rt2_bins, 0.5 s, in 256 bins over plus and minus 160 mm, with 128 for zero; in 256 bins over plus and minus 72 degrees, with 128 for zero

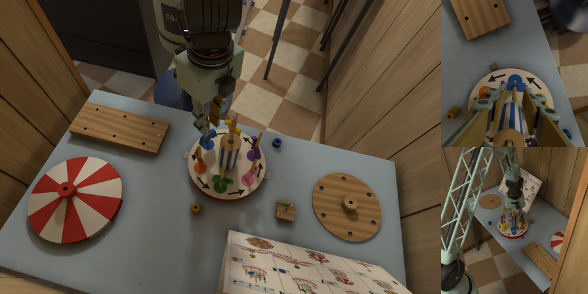R 615 266 155, 0 0 -100, -87 50 0, 32. Camera 994 367 733, -48 -8 -88, -25 97 5

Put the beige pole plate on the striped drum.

0 114 148 187 128 128 128 209
